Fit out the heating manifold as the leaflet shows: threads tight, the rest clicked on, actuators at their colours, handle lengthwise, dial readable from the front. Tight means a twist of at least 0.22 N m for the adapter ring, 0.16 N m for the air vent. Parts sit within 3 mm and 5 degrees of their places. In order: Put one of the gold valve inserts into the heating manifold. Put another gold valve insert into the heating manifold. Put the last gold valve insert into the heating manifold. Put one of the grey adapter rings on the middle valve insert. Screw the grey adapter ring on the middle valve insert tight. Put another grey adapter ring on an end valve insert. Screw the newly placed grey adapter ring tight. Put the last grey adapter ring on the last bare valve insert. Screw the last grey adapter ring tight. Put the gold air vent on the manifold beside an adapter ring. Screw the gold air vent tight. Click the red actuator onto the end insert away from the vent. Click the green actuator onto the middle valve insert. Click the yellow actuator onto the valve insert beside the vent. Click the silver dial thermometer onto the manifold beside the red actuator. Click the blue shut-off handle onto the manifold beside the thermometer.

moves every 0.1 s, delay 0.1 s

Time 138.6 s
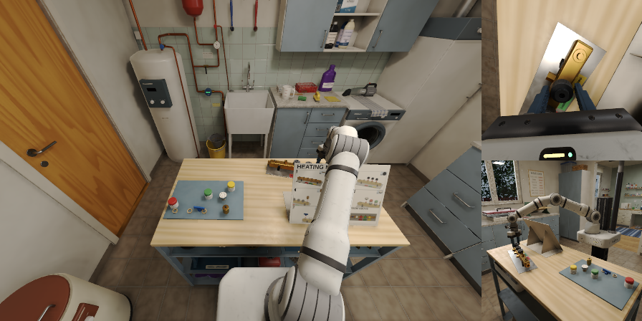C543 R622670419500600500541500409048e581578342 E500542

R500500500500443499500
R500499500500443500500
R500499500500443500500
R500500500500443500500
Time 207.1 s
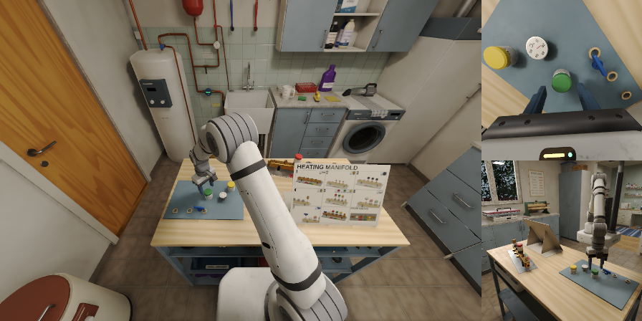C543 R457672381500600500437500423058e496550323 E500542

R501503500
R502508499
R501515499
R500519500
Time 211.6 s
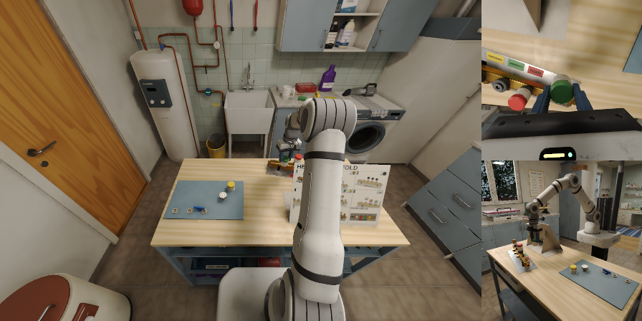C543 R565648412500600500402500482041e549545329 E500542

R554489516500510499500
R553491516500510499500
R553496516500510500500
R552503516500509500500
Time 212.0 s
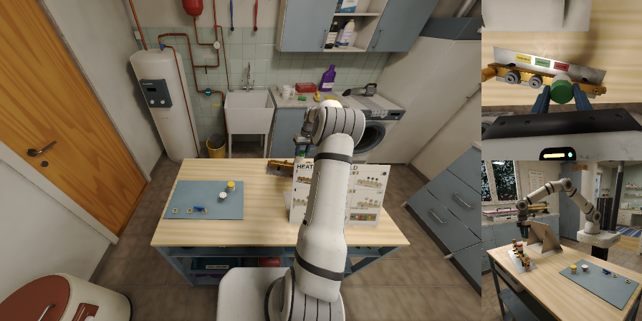C543 R588644418500600500400500496041e560552334 E500542

R544516513500508500500
R532526510501506499500
R517526505501503499500
R507519502
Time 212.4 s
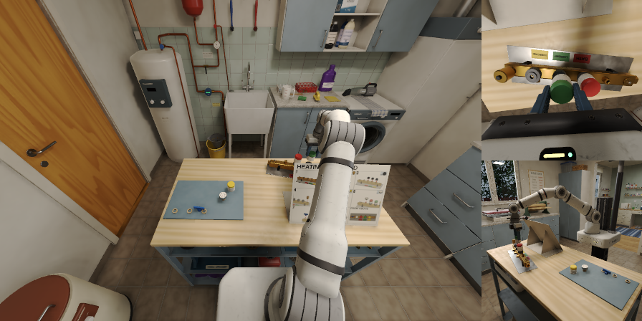C543 R604652423500600500400500507041e570564340 E500542

R501509500
hold
hold
hold
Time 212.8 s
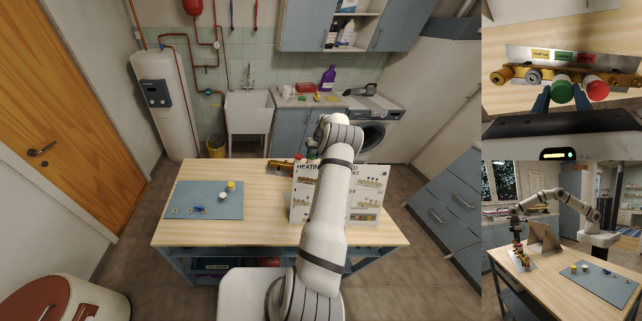C543 R605656423500600500400500507041e571567341 E500542

hold
R499504501
R499507502
R499510502
R500510501
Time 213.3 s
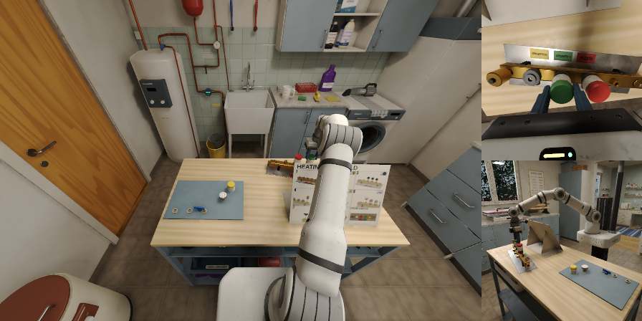C543 R605658424500600500400500507041e571568341 E500542

R500510499
R500510500
R500511500
R500514500
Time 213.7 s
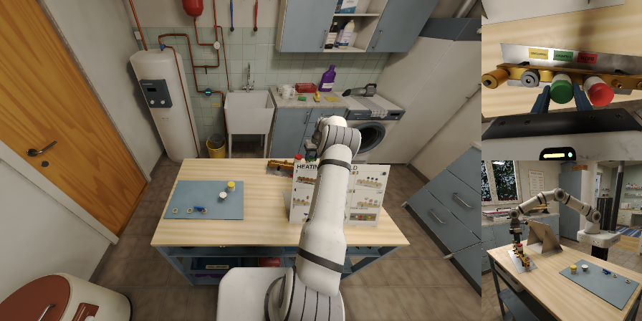C543 R605660424500600501400500507041e572569343 E500542

R500514500
hold
R500509500
R500505500
R500500500
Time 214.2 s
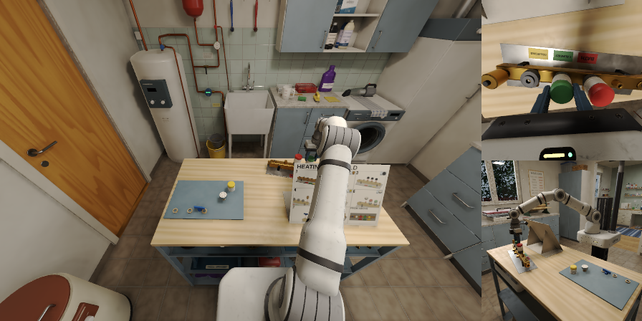C543 R605660424500600501400500507041e572570343 E500542

R500497500
R500496500
hold
hold
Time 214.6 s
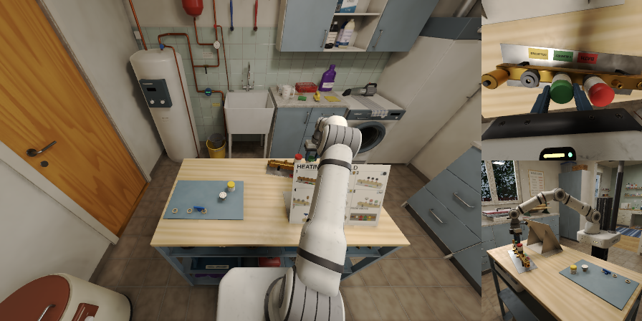C543 R605660423500600501400500507041e571569342 E500542

R500496500499500500511
hold
hold
hold
hold
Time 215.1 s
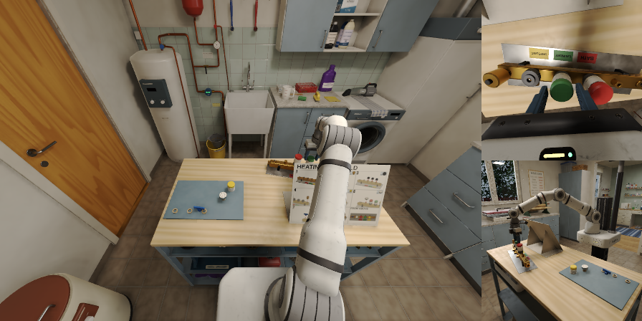C543 R605659424500600500400500507052e571569342 E500542

hold
R500496499
R500489499
R497478499
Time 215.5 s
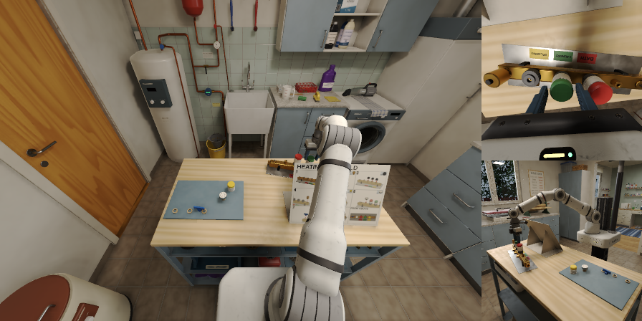C543 R605658424500600500400500507052e571569342 E500542

R491467498500499500500
R477469494500496500500
R461485489500492500500
R450501486500490500506
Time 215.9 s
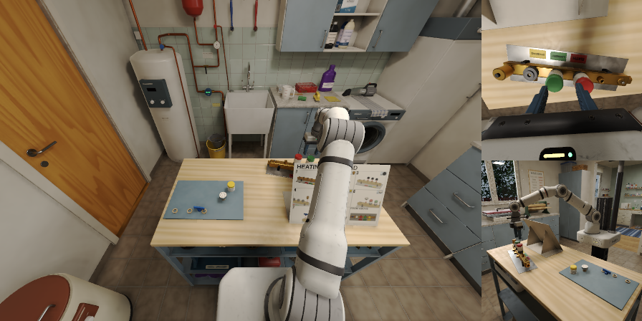C543 R598647422500600500400500503052e568562339 E500542

R446509485500490500500
R446510485500490500500
R446511485500490501500
R446511486500490501500
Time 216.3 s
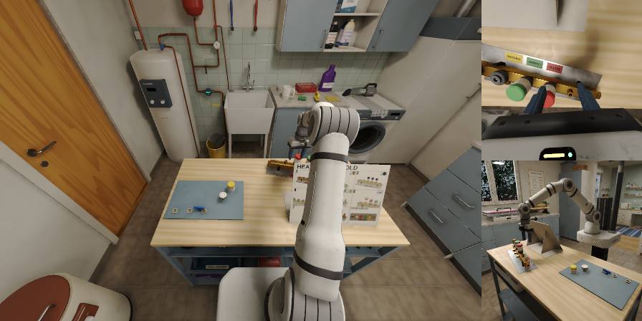C543 R576650416501600501401501488058e557552335 E500542

R446511486500489500500
R446511485500489500500
R446511485500490500500
R447511485499490501500
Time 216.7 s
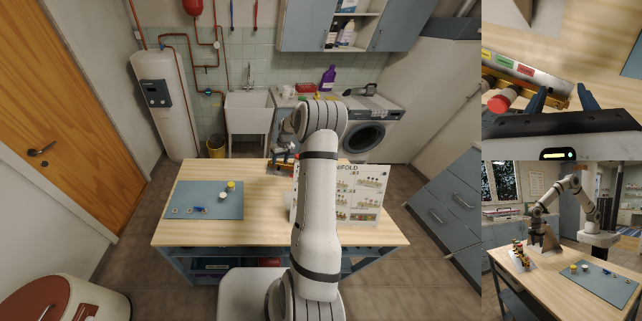C543 R553655410501600501404501473058e546547332 E500542

R447511486499490501500
R447511486500490500500
R446511486500489500500
R446511485500489501500
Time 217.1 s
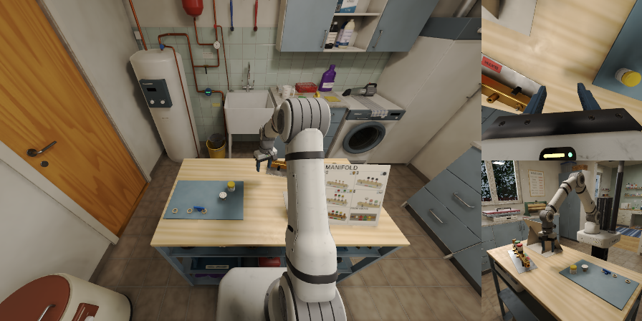C543 R530660405501600500409501459058e535545330 E500542

R446511485500490501500
R446511486500490500500
R446511486500490500500
R449511486500490501500
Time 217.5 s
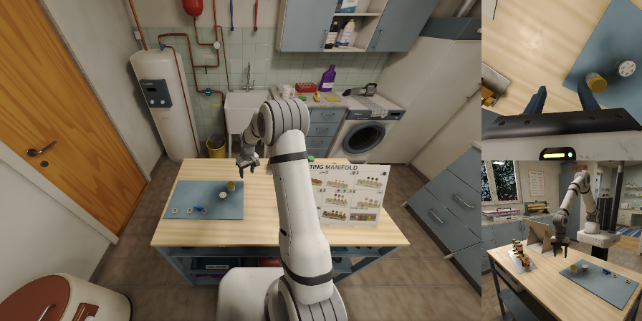C543 R507665399501600500416501445058e524545329 E500542

R453511487500491501500
R463512490500493500500
R476513494500495500500
R489510497
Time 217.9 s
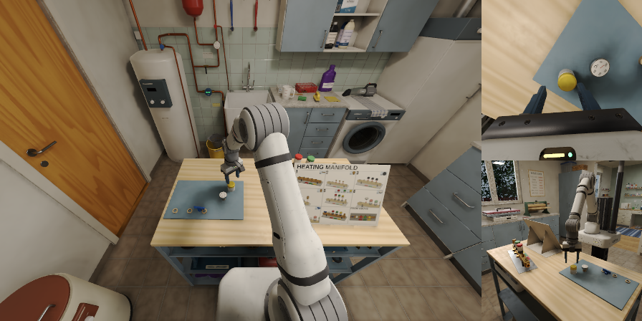C543 R489670394501600500423501436058e514547329 E500542

R497504499
hold
hold
hold
R501503499
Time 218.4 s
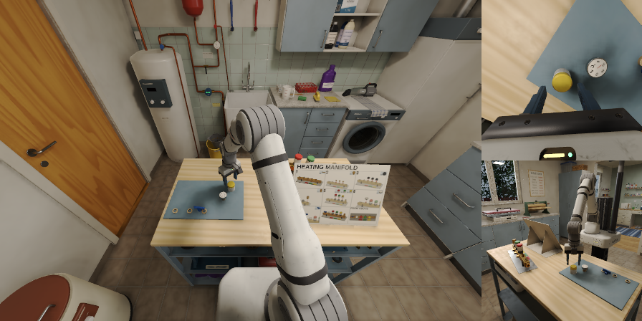C543 R488672394500600500424500435058e512549330 E500542

R501508497
R501515497
R501519499
R501517500
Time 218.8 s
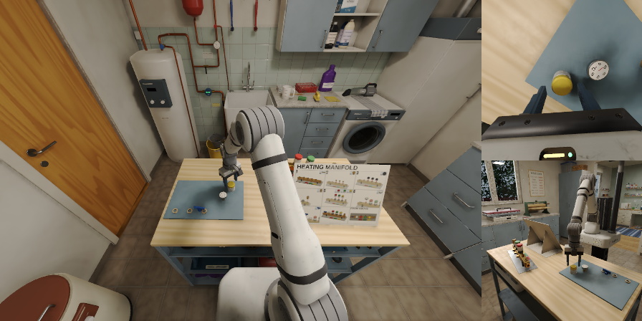C543 R488675393500600500424500435058e511550331 E500542

R500512500
R500506500
hold
hold
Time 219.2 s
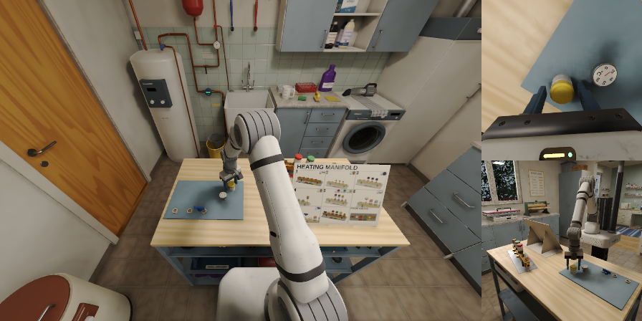C543 R488681393500600500424500435058e510553333 E500542

R500499499500500500460
R500499499500500500460
R500500500500500500460
R500500500500500500460
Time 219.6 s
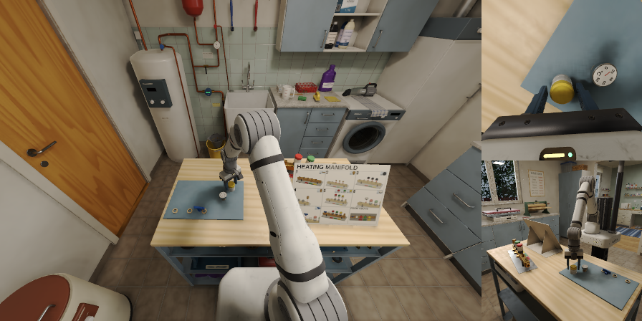C543 R488681393500600500424500435049e510553333 E500542

R500500500500500500460
R500500500500500500490
R500500500500500500490
R500500500500500500490
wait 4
R500492500
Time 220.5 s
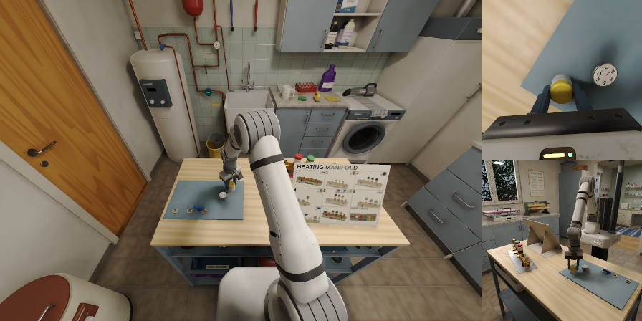C543 R488681393500600500424500435041e510553333 E500542

R503484500
R517476501500503500500
R533474502500506500500
R547476504500508500500
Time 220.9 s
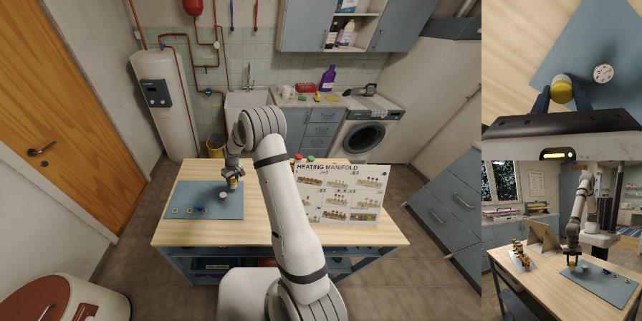C543 R493674393500600500422501437041e513550331 E500542

R554481503500508500500
R556484504500509500500
R557486504500509500500
R557486506500510500500
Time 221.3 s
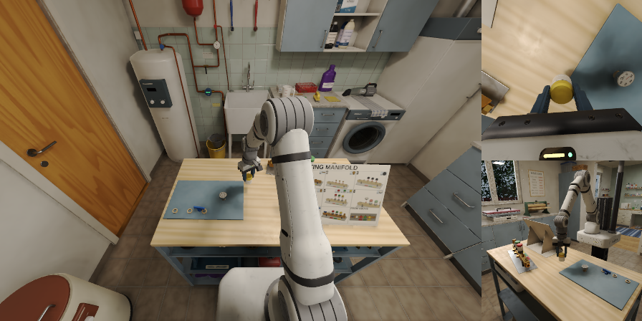C543 R515666395499600501415500447041e525543328 E500542

R557487506500510499500
R556486507500509499500
R556486508500509499500
R556487509499509500500
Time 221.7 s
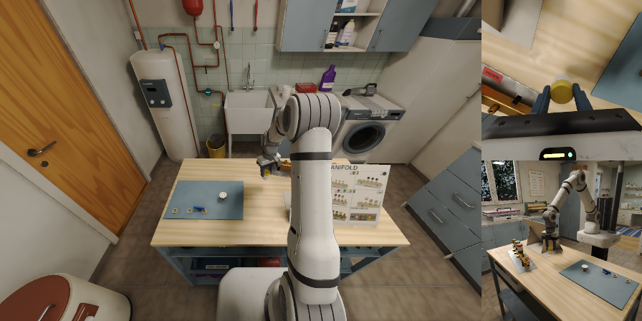C543 R539660397500600501409500459041e537541326 E500542

R556487510500509500500
R556487512500510499500
R556486512500510499500
R555487513500509500500
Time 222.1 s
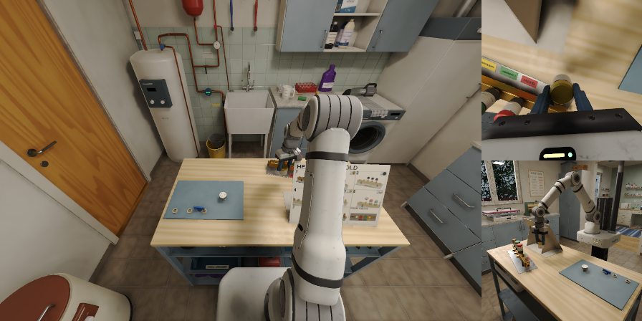C543 R563655402500600500404500473041e548542326 E500542

R555487514500509500500
R555487515500509499500
R555486515500509499500
R554486516500510500500
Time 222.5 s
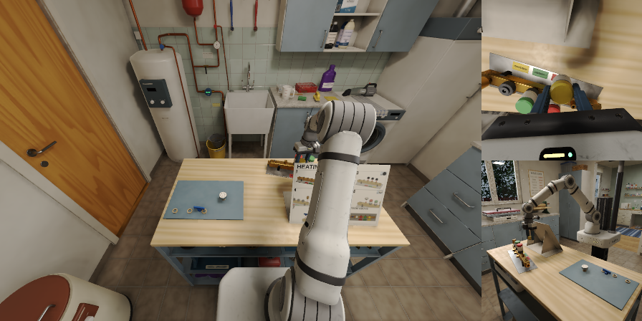C543 R586649407500600500401500486041e559546328 E500542

R554487517500510500500
R554492518501509499500
R553499518501509499500
R546512516500508500500
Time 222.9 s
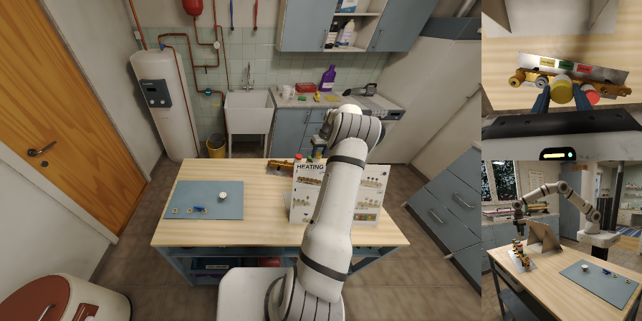C543 R609645414500600500400500500041e570556333 E500542

R536524512500506500500
R520527507
R508520503501501499500
R501509500
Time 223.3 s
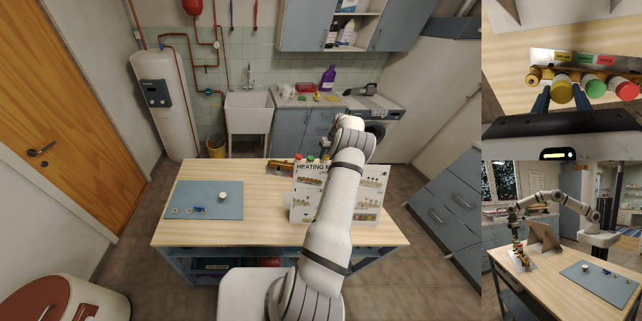C543 R622654418500600500400500507041e579570339 E500542

hold
R499499500
hold
hold
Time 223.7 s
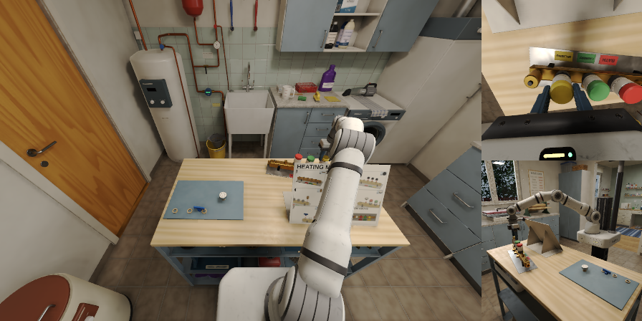C543 R622656419500600501400500507041e580571339 E500542

hold
R500503500
R499507501
R499510501
R499510500
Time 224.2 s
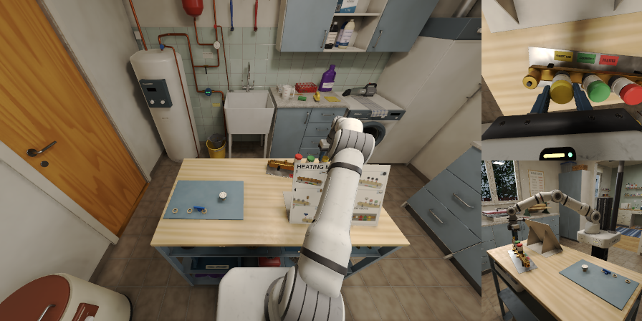C543 R622657419500600500400500507041e580572340 E500542

R500510500
R500510500
R500511500
R500514500
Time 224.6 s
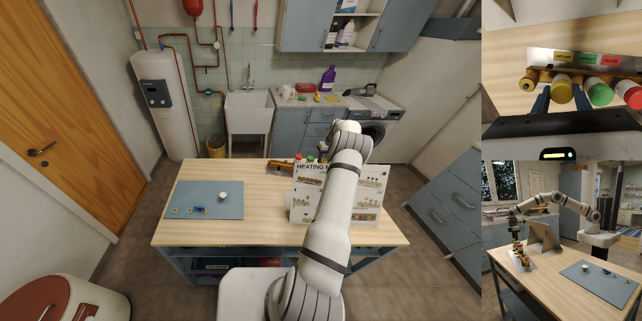C543 R622660419500600501400500507041e580573341 E500542

hold
hold
R500509499
R500505499
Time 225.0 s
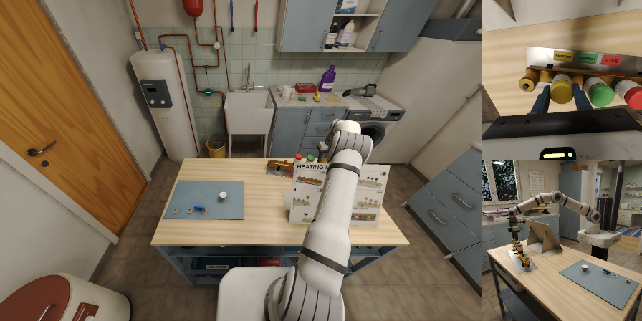C543 R622660420501600501400501507041e580573341 E500542

R500500499
R500496499
hold
hold
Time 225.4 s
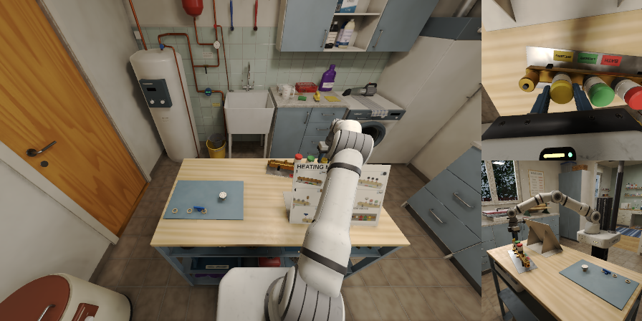C543 R622660419501600501400500507041e580572340 E500542

R500496499499500501511
hold
hold
hold
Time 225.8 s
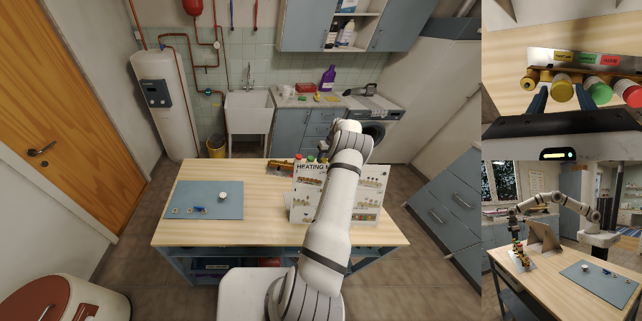C543 R622659419500600500400500507052e580573340 E500542

R500500500
R500493500
R498484499
R492471498500497500500
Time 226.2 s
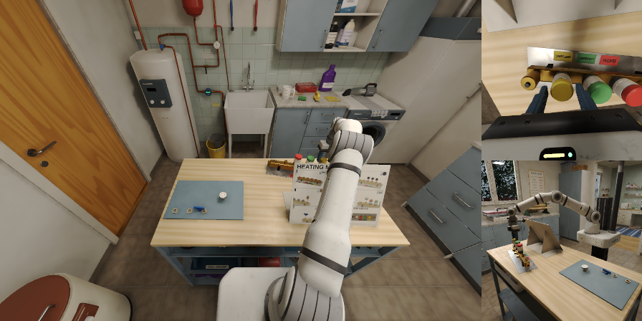C543 R622657419500600500400500507052e580573340 E500542

R483464497500492499506
R467475494500484499500
R451494491500478500500
R444507490500474500500
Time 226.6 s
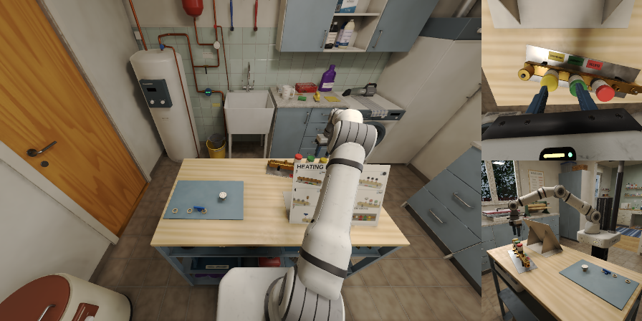C543 R612647417501600500400501491056e575563337 E500542

R443510489500473500500
R443510488500473501500
R444510489500473501500
R444510488500473500500
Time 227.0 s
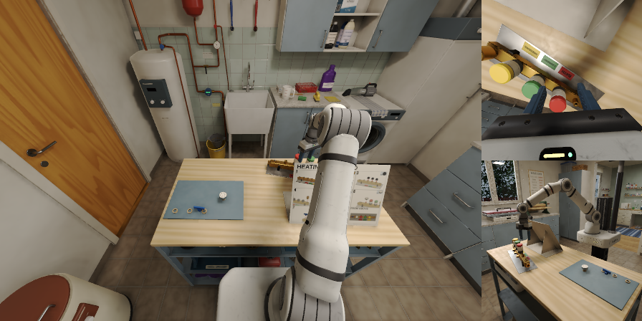C543 R588651413500600501412500453058e563552333 E500542

R444510487499474500500
R444510486499474500500
R444510486500473500500
R444510485500473501500
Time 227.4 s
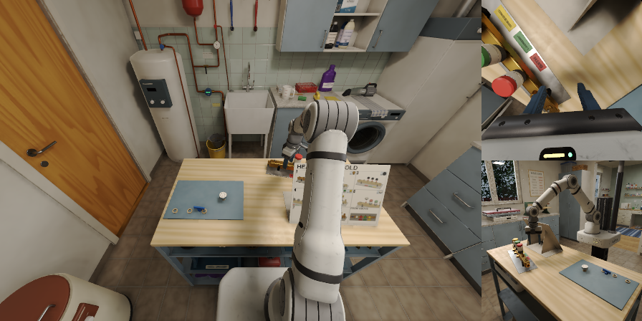C543 R564655408501600500436501423058e551546331 E500542

R445510484500473501500
R446511483500473500500
R445510483500474500500
R445510481500474500500
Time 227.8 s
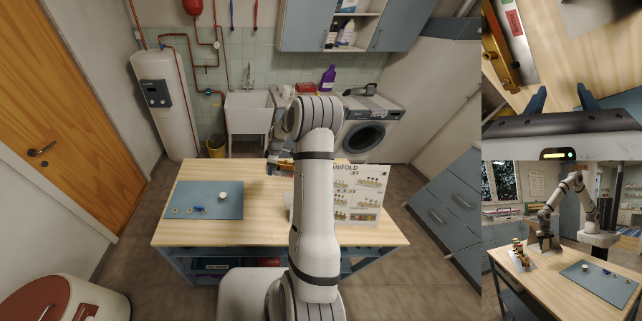C543 R540660401501600500472501404058e540543328 E500542

R446510481500473501500
R446510480499473501500
R446510479499473500500
R446511478500474500500
